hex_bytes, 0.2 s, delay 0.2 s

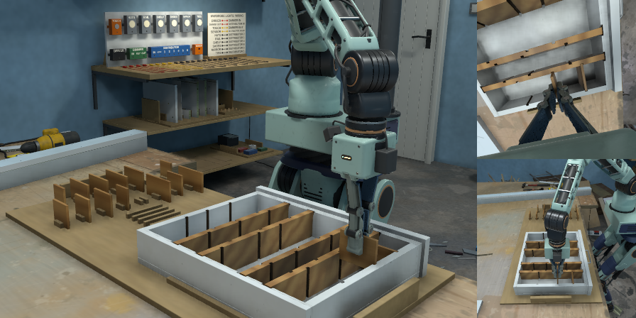R 202 379 876, 0 100 0, 71 0 70, 5. Base. Camera 1268, 0 26 96, 100 -1 0

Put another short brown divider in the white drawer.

7FF8018BF800800800FFF800800800
